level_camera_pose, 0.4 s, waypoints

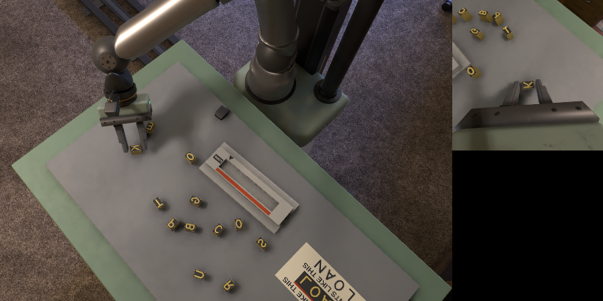R -218 849 350, 8 83 -55, -99 0 -15, 34. Base. Camera 1747, 0 93 37, 100 0 0
R446712337508583445401500485034 B500500500

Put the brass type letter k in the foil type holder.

R446712337508583445401500485000
